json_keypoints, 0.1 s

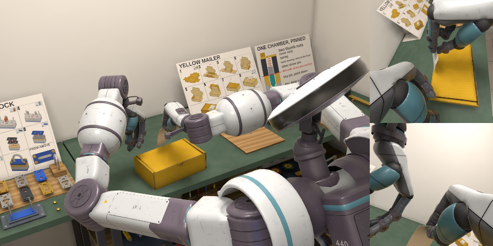R 837 61 1071, 66 3 -75, 74 -17 65, 0, tips 19 50 152, 26 63 155, 9 56 79. L 837 198 1034, -18 22 -96, -61 74 28, 30, tips 21 -33 153, 30 -83 155, 6 -83 154. Base. Camera -561 690 1849, 80 -40 -45, -47 -88 -5
{"right": {"points": [756.9, 57.1, 1161.1, 829.1, 62.9, 1064.9, 843.9, 59.5, 1077.9], "thumb": [19.0, 50.2, 152.1], "index": [25.6, 63.4, 154.7], "middle": [8.5, 56.3, 78.7]}, "left": {"points": [857.8, 172.4, 1149.3, 821.6, 216.7, 1040.9, 852.0, 179.8, 1027.1], "thumb": [21.5, -32.9, 153.3], "index": [30.1, -83.0, 154.8], "middle": [5.8, -83.3, 154.0]}, "base": [0.0, 0.0, 0.000]}

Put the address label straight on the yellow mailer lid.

{"right": {"points": [755.3, 56.6, 1160.4, 827.1, 65.6, 1064.1, 841.8, 59.3, 1076.6], "thumb": [29.0, 62.2, 148.1], "index": [26.6, 51.4, 149.7], "middle": [8.5, 56.3, 78.8]}, "left": {"points": [857.8, 172.4, 1149.4, 821.4, 216.7, 1041.0, 852.1, 179.6, 1027.2], "thumb": [21.4, -32.8, 153.3], "index": [30.1, -83.7, 154.5], "middle": [5.8, -83.4, 154.0]}, "base": [0.1, 0.0, 0.000]}
